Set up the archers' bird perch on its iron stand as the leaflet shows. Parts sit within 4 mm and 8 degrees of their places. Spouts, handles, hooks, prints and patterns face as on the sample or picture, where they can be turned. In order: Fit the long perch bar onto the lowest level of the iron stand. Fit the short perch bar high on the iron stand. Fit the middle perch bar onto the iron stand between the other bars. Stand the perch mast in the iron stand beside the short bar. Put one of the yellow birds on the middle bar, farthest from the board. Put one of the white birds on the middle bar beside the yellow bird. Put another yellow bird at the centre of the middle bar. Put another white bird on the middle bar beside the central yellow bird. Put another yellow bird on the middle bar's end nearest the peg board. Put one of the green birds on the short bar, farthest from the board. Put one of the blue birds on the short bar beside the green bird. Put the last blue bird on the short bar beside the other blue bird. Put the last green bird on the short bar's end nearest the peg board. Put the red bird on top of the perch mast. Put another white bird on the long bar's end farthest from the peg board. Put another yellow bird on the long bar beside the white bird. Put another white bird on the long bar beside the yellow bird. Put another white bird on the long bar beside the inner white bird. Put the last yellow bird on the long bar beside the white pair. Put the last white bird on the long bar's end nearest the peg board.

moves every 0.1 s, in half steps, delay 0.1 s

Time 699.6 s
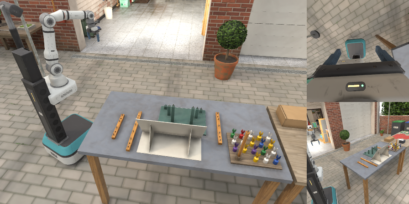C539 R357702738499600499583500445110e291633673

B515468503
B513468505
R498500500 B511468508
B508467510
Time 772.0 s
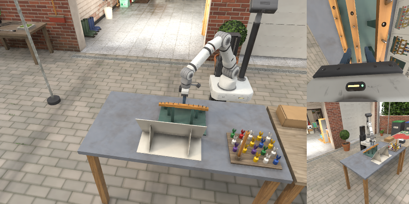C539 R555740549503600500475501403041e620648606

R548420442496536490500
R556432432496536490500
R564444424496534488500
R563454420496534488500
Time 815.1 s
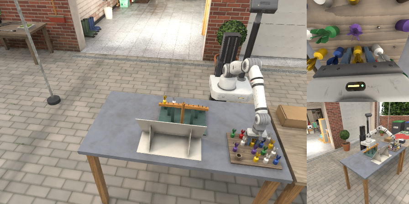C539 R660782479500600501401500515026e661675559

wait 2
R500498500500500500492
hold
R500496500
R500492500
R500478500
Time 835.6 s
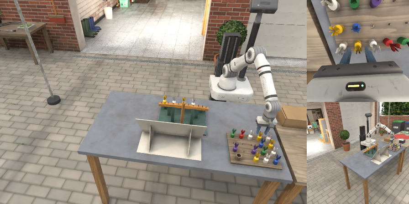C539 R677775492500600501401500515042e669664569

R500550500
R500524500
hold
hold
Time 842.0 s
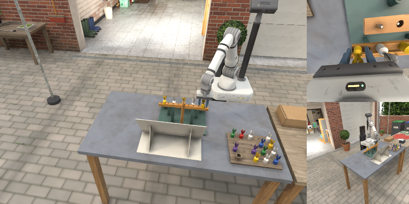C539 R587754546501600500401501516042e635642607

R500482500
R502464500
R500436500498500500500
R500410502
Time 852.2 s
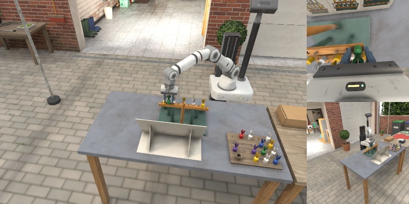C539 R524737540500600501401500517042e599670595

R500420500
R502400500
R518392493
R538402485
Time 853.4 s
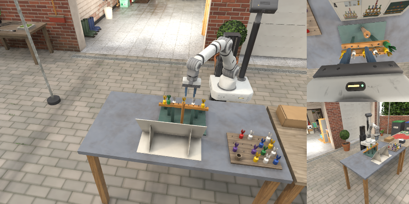C539 R565717522500600501401500517042e622653595

R603532459
R605532459
R605534457
R605532459
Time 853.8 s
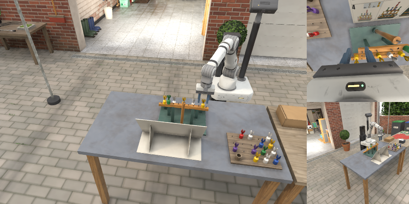C539 R583722515500600501401500517042e632650593

R603532459
R603532459500498498500
R603532459
R603534459
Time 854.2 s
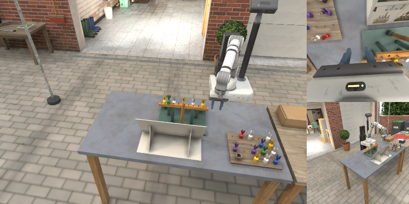C539 R603729506500600501401500516042e639650590

R605532459
R605534459
R605532459
R603532459
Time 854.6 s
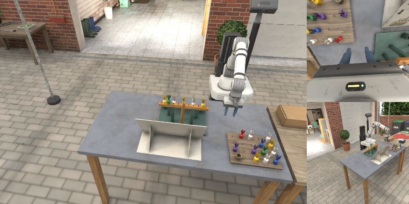C539 R624736498500600501401500516042e647651584

R603532457
R603534457
R605532459
R605532459
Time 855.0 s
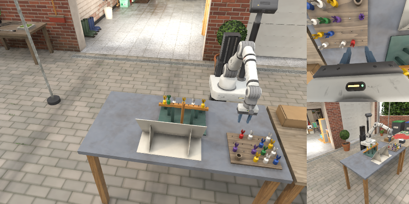C539 R645742489500600501401500516042e655656577

R603532459
R603534459
R599540461
R591548463
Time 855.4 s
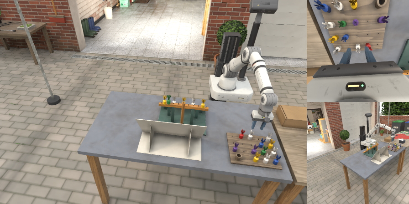C539 R668751480500600501401500516042e663663569

R565554474
R540554485
R516538495
R504522498
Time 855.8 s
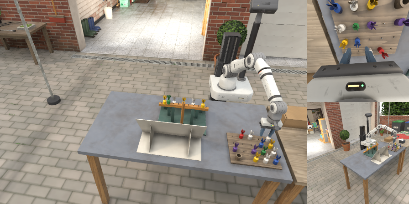C539 R675760477500600501401500516042e668669564

R498510500
R498504500
hold
hold
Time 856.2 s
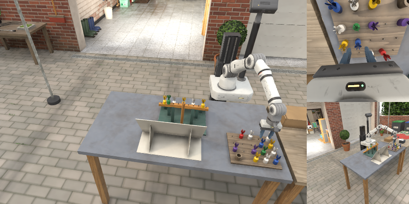C539 R675761477500600501401500516042e668670564

hold
hold
R498498500
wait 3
R500528502
R500558502
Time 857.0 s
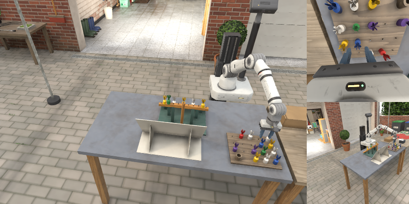C539 R674761476500600501401500516042e668670563

R500586502
R500586500
R500572502
R500550500
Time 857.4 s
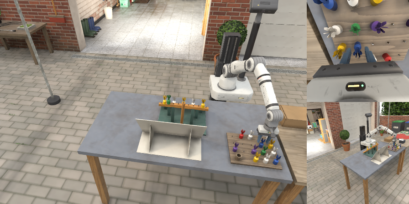C539 R674777477500600501401500516042e668676559

R500524500
R500510500
hold
hold
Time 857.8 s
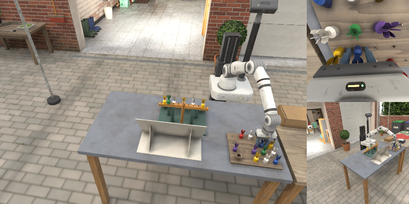C539 R674782477500600501401500516042e668678558

hold
R500498500500498500478
hold
hold
hold
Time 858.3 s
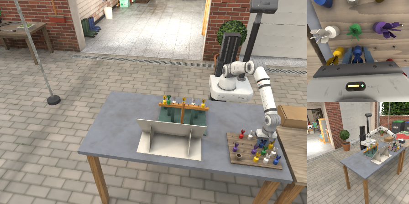C539 R674782477500600501401500515026e668678558

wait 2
R500500502500500500492
hold
R500496500
R500492500
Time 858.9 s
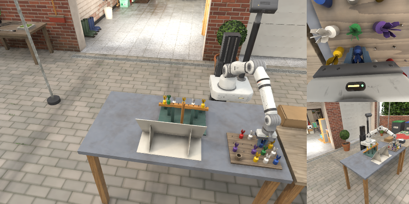C539 R674782477500600501401500515025e668678558

R498478500500502500500
R494456502
R480436509
R455420521
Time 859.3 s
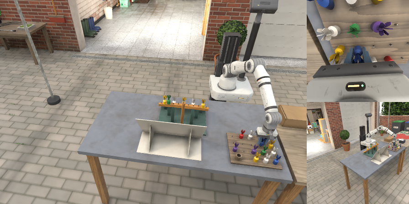C539 R673774477500600501401500516025e667674561

R431422532
R413432539
R405448541
R399456543
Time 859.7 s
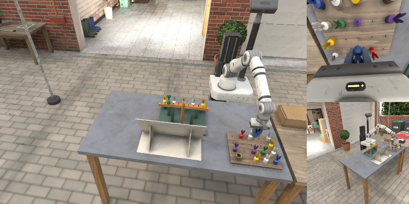C539 R657761484501600501401500516025e660663569

R397460545
R397464545
R397466545
R397466545
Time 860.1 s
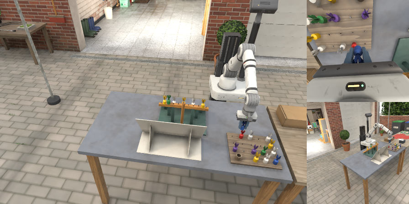C539 R634752495501600501401501516025e651656577

R397464545
R397464545
R397466543
R395466543
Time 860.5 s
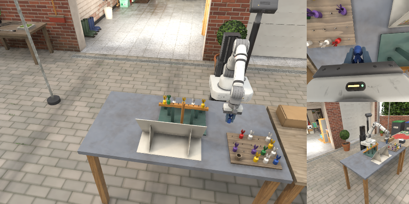C539 R614745504501600501401501516025e643652585

R395466545
R397464545
R397464545
R397466543
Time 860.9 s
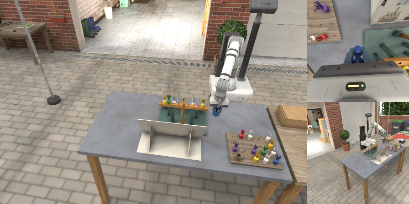C539 R596739512501600501401501516025e636650590

R395466543
R395466543
R397466545
R397466545
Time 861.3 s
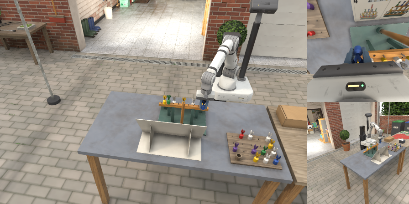C539 R573732522501600501401501516025e627651594

R397464545
R395464545
R395470545
R395476543
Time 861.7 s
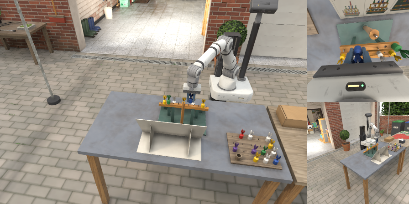C539 R554725530501600501401501516025e618654596

R413494539
R439518528
R468532515
R486526504
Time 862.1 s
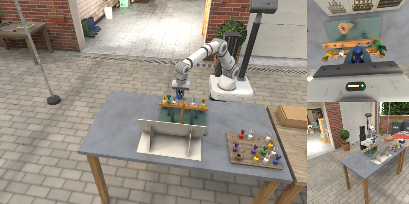C539 R541728536501600501401501516025e610658597

R496516500
hold
hold
hold
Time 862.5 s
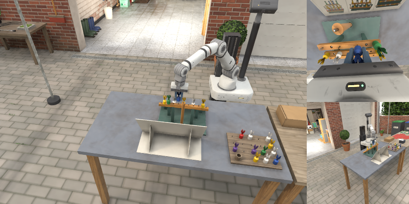C539 R540730536501600501401501516025e610659597

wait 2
R502514500500502500500
R504530500
R504538498
R502532498
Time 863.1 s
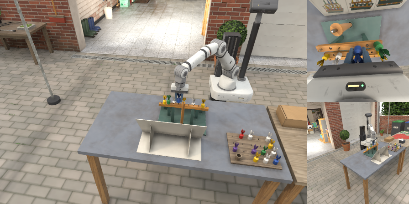C539 R541735536501600501401501517025e610659596

R500526500
R500520500
R500512500
hold
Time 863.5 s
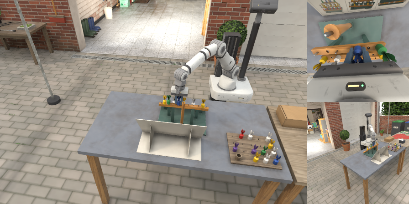C539 R541738536501600501401500517025e609660596

R500502500
hold
hold
R500502500500500500517
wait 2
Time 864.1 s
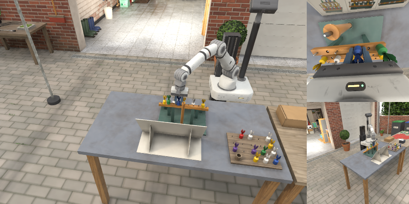C539 R541739536501600501401501517037e609660596

hold
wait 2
R500496500
R500494500
R500480500
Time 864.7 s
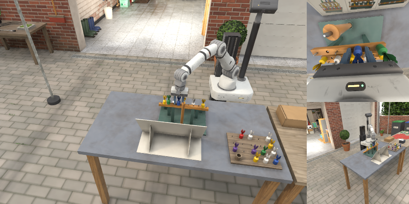C539 R541738536501600501401500517042e609660596

R500462500
R500432500
R502406498
R514392492498500500500
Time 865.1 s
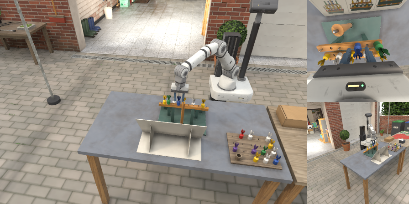C539 R541726536501600501401500517042e611658597

R533394479496500500500
R557418462494500500500
R580446449494500500500
R594478441494500500500
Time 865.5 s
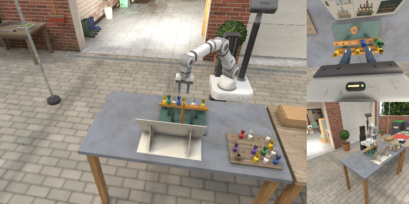C539 R551709529500600497401501517042e617655597

R600498437494500502500
R600514437494500502500
R600520437492500500500
R598526439492500500500
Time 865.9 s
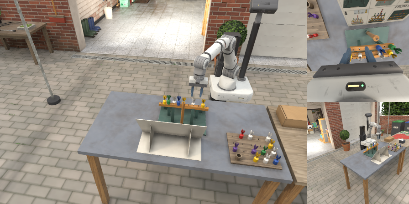C539 R571711516499600493401500517042e627650595

R596532439492500500500
R596536439492498500500
R596536439492498500500
R596536441492500500500
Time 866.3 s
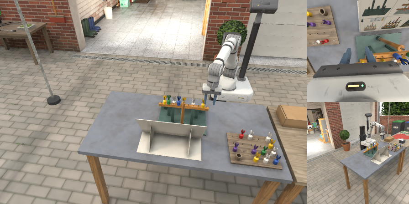C539 R590718504498599488401500516042e635649593

R596536439494500500500
R596538439494500500500
R596536439492500500500
R596536441492500500500
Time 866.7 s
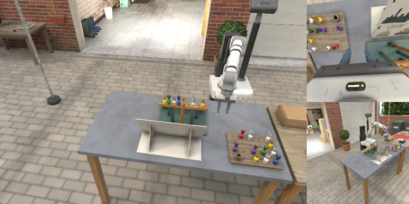C539 R609725491497599484401500517042e642650587

R596536441492500500500
R594538439492498500500
R594538439492498500500
R594536439494500500500
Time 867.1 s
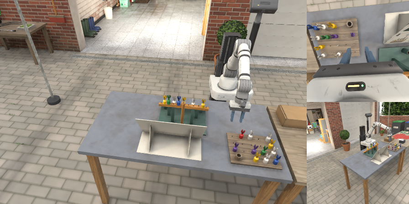C539 R628733479497598479401500516042e649654581

R596536439494500500500
R596536439492500500500
R596536441492500500500
R596536441492500500500
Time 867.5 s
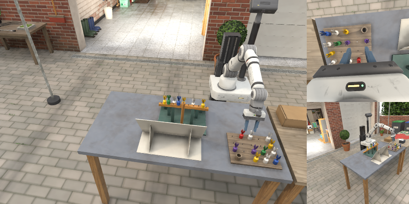C539 R649741465496597474401500516042e656660572

R596538439492498500500
R596538439492498502500
R596536439492500502500
R596536439492500500500
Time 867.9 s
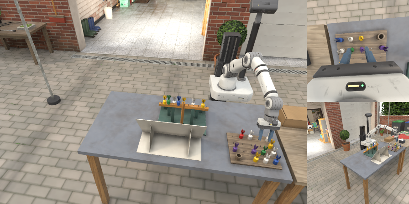C539 R669749453494595470401499516042e665671563

R594538441492500500500
R580542449494500500500
R557544464494500500500
R529540479
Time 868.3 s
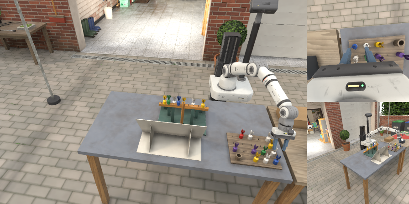C539 R682756444494594467401499516042e673684555

R512526492
R504514498
hold
hold
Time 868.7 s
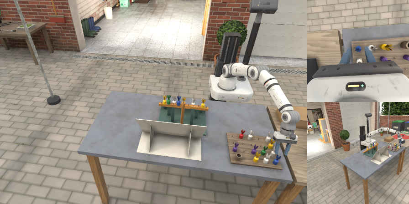C539 R684760443494594466401500516042e674686554

hold
hold
R500528502
R500558502
R500586502
